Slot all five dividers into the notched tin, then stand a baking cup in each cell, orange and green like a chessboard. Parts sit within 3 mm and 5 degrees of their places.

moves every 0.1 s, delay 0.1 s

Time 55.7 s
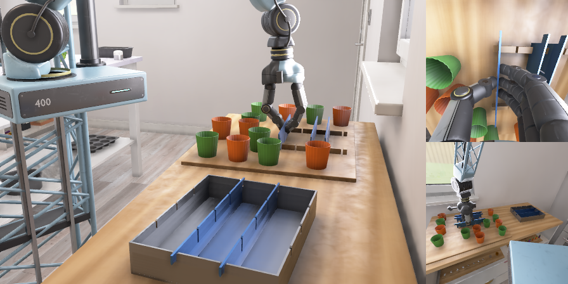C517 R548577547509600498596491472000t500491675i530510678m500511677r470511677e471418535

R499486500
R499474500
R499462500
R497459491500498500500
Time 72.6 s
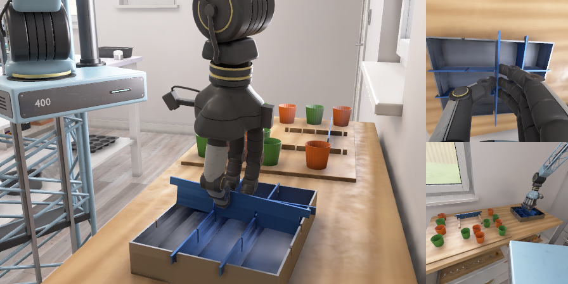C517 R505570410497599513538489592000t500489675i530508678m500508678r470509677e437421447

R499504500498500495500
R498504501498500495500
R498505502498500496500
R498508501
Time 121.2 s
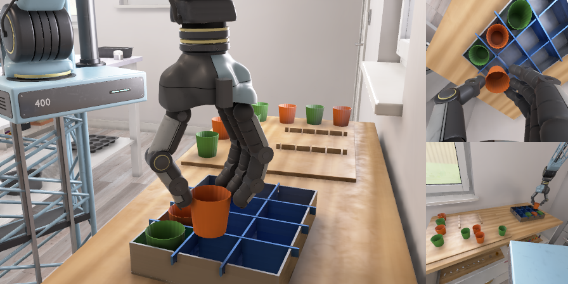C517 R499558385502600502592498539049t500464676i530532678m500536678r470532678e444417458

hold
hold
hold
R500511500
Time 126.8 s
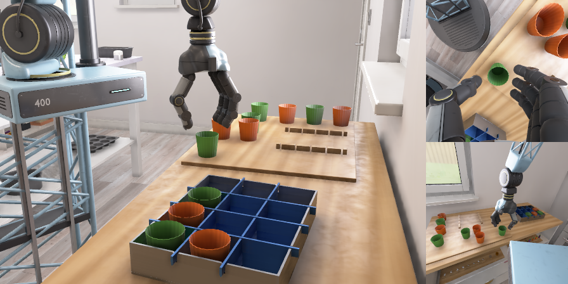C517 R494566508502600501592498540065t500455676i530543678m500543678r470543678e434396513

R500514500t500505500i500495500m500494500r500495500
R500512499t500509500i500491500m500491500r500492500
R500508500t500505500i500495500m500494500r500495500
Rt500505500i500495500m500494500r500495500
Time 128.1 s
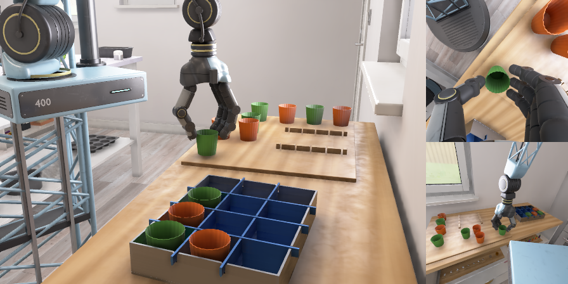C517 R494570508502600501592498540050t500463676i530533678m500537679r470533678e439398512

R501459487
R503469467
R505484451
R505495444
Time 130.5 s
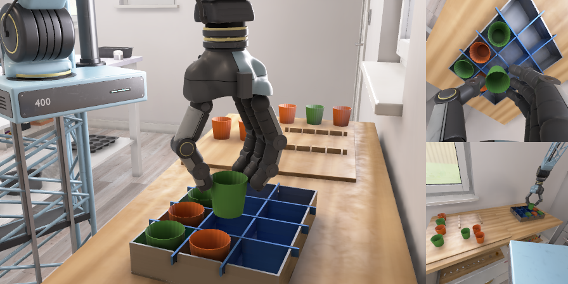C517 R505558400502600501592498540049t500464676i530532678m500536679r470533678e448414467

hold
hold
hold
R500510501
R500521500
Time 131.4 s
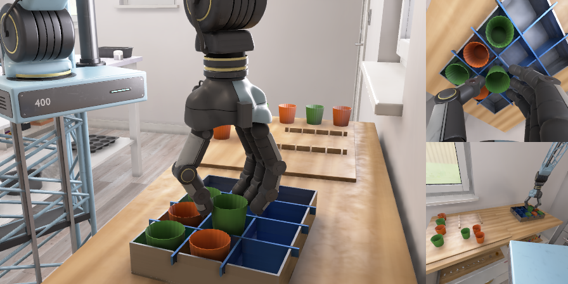C517 R505569400502600501592498540049t500464676i530532678m500536679r470533678e451418464

R499509500t500501500m500498500
R500503500t500499500m500501500
Ri500501500r500501500
Rt500499500i500502500m500501500r500502500
Rt500499500m500501500
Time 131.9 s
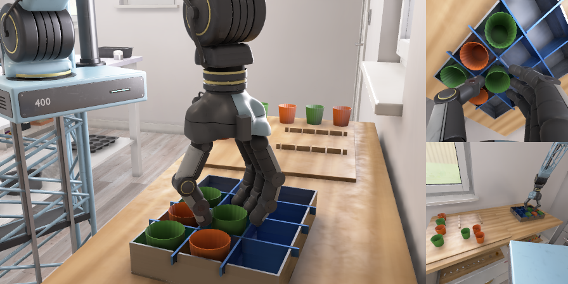C517 R505572400502600501592498540052t500463676i530532678m500538679r470533678e452420462

Rt500497500i500504500m500503500r500504500
Rt500493500i500508500m500506500r500507500
Rt500493500i500509500r500508500
Rm500503499
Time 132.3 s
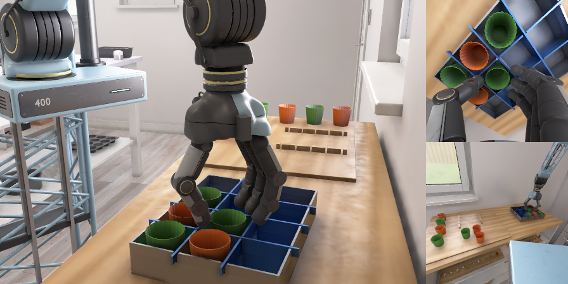C517 R505572400502600501592498540057t500460676i530537678m500540679r470537678e452420462

hold
hold
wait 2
R500487500
R500476504
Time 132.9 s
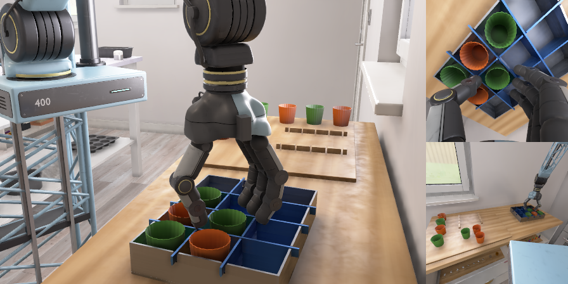C517 R505572400502600501592498540064t500455676i530543678m500543678r470542678e452420462

R502471521
R505478540
R508487553
R508495558e499485533
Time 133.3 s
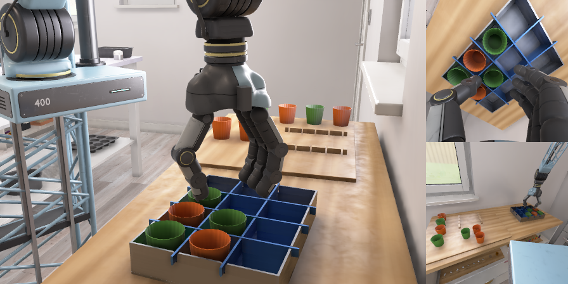C517 R506562408502600501592497540065t500455676i530543678m500543678r470542678e448413470

R508500559e501488532
R508501560
R508500560
R508500559
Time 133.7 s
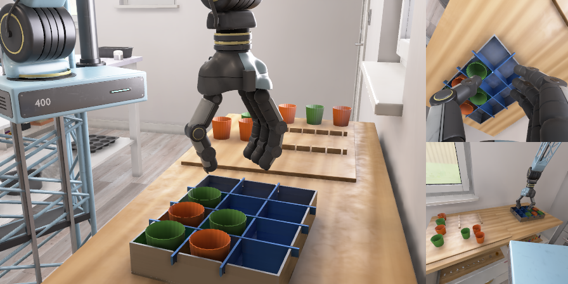C517 R509561431502600500592498540065t500455676i530543678m500543678r470543678e447407483

R508501559
R508501560
R508500560
R508500559
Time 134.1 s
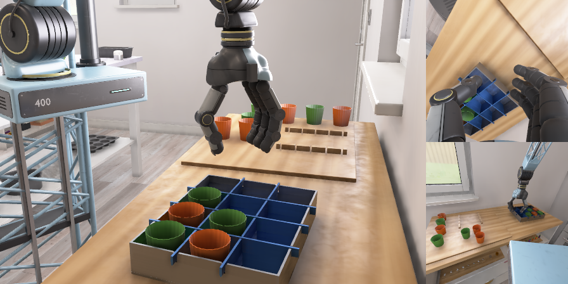C517 R512562456502600500592498540065t500455676i530543678m500543678r470543678e446404494

R507501559
R508501559
R508500560
R508500560
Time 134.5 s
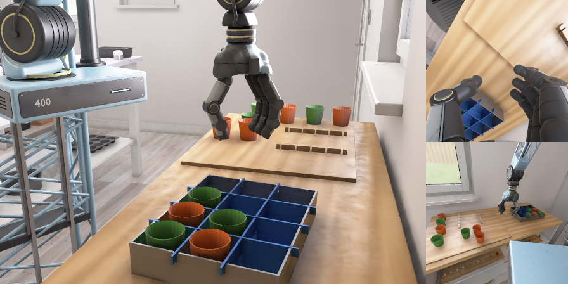C517 R515562480502600500592498540065t500455676i530543678m500543678r470543678e446402504

R507501559e502499526
R508501559
R508500559
R508500559
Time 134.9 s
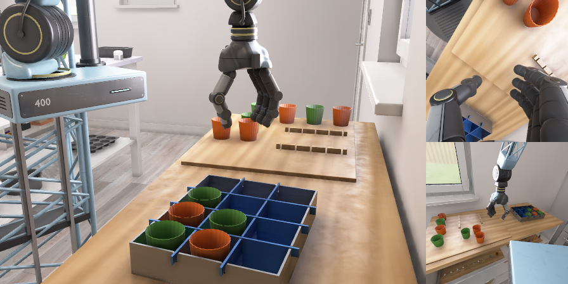C517 R517562504502600500592498540065t500455676i530543678m500543678r470543678e446401515

R508500559
R508501560
R508501560
R507501559
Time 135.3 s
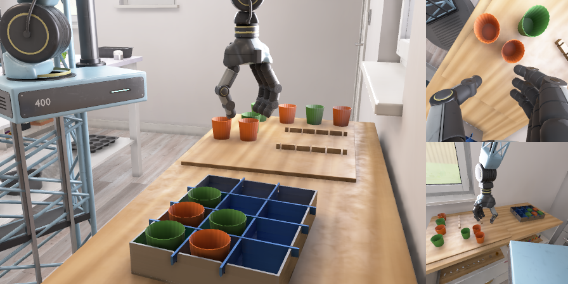C517 R520562528502600500592498540065t500455676i530543678m500543678r470543678e448402524

R508500558501500500500
R507500556
R506500546
R504500534e503504517
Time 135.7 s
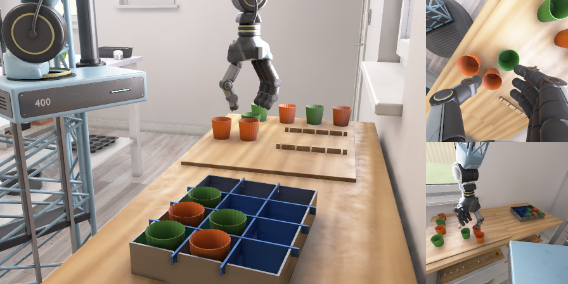C517 R523563552502600500592498539065t500455676i530543678m500543678r470543678e450404534

R502500518
hold
hold
hold
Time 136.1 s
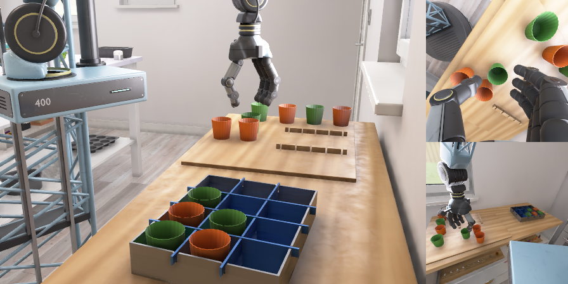C517 R524563562502600501592498540065t500455676i530543678m500543678r470543678e451405539

hold
R501507500
R501514499
R501518499
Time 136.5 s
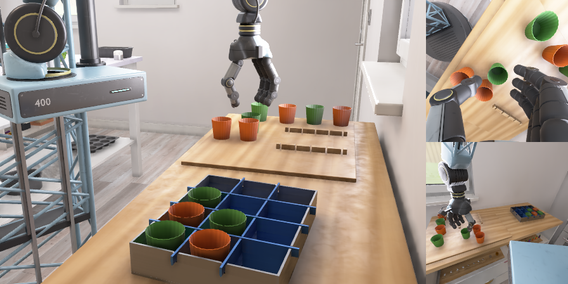C517 R524563561502600501592498540065t500455676i530543678m500543678r470543678e451405539

R501516499t500502500i500498500m500498500r500498500
R500514499t500506500i500495500m500495500r500495500
R500513499t500509500i500491500m500492500r500492500
Rt500505500i500495500m500490500r500495500
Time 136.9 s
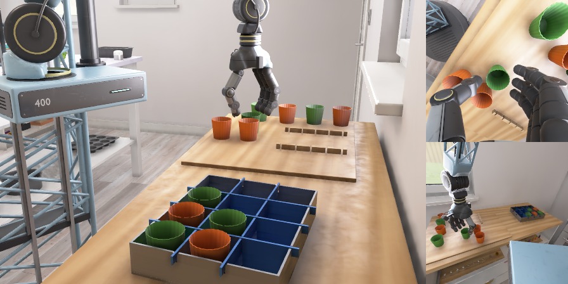C517 R524570561502600501592498540063t500456676i530542678m500543678r470542678e457408540

Rt500506500i500495500m500495500r500495500
R500500500t500501500i500495500m500501500r500495500
Rt500504499i500498500m500500499r500499500
Rt500504499m500498500
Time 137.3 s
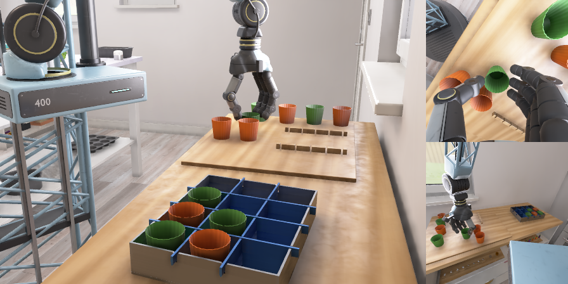C517 R524572561502600501592498540051t500462676i530534678m500536678r470534678e458409540

Rt500505499i500499500m500496500r500500499
Rm500495500r500499500
R500494500
R500485500
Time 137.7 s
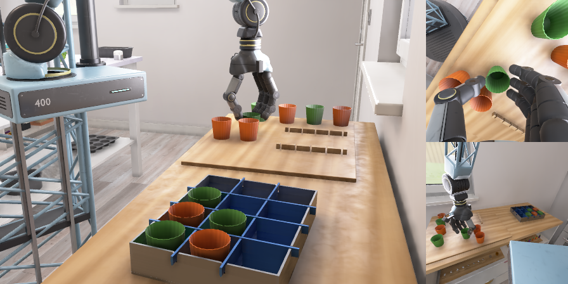C517 R525572561502600501592498540049t500464676i530533678m500537678r470533677e458409540

R500471499m500494499r500499500
R499458497
R499458485
R497469466
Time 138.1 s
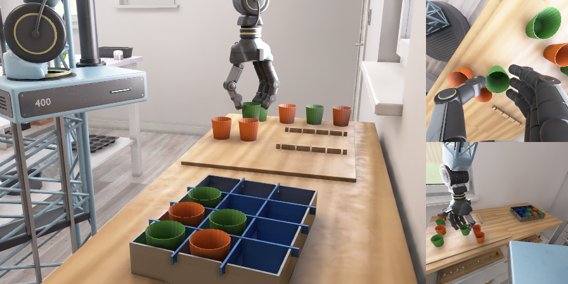C517 R525562560502600501592498540049t500464676i530532678m500537678r470533678e451405538

R497484449
R496494443
R496499442
R496502442
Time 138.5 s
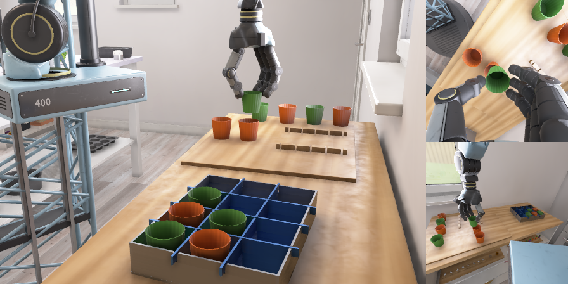C517 R524553543502600501592497540049t500464676i530532678m500537678r470533678e443400529

R496502441
R496502441e499499483
R496501441e500500484
R496502442
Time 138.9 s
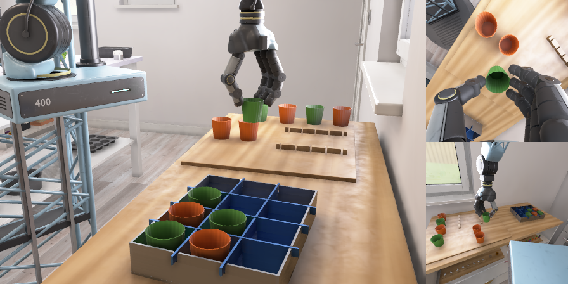C517 R523554519502600502592497540049t500464676i530532678m500537678r470533678e443399521

R496502442
R495502442
R495501442
R496502441
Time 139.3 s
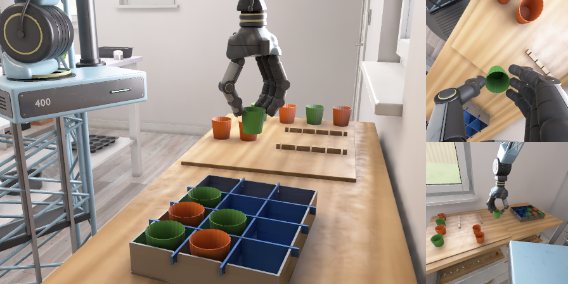C517 R521555496502600502592498540049t500464676i530532678m500537678r470533678e444400513

R497502441
R496502442
R496501442
R496501442
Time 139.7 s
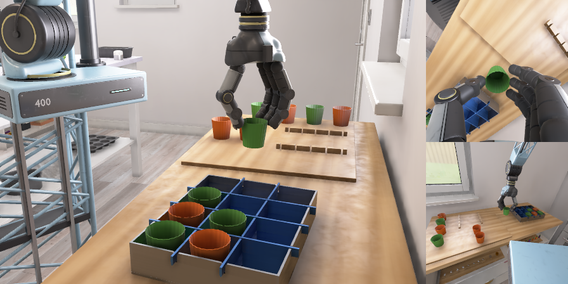C517 R520556472502600502592498540049t500464676i530532678m500537678r470533678e446402503

R496501442
R495502442e508509477
R496502442
R496502442
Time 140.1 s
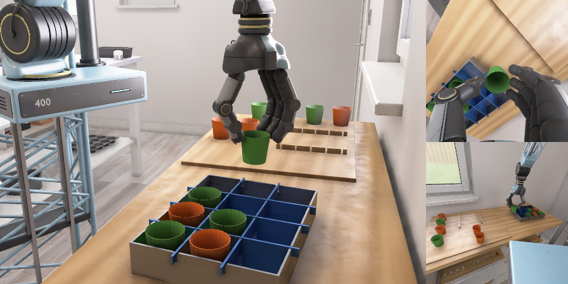C517 R519556449502600502592498540049t500464676i530532678m500537678r470533678e449405493

R496502442
R495501442
R496501442
R496502442
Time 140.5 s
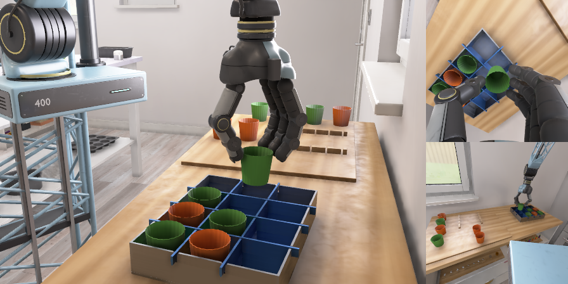C517 R517557425502600502592498540049t500464676i530532678m500537678r470533678e452410481

R496502441
R496502442
R496501442e507520471
R496502443
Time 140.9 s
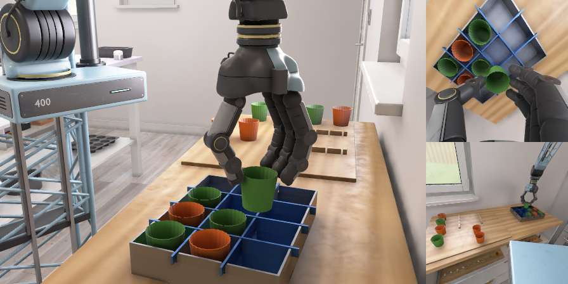C517 R516558401502600502592498540049t500464676i530532678m500537678r470533678e454417468

R496501450
R497501461
R498500475
R500500489
